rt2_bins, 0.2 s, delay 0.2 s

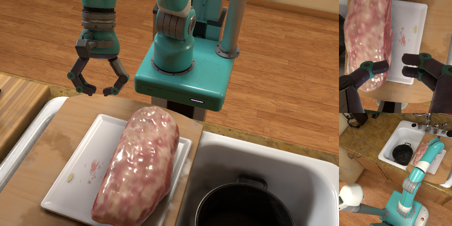R 542 -28 1135, 44 10 -89, 16 -99 -4, 15, tips 0 -15 108, 10 14 109, -10 14 109. Camera 975 208 1609, -67 -15 -73, -27 96 5

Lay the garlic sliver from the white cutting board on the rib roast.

0 134 118 126 124 131 116 218 128 128 128 128 128 128 128 128 128
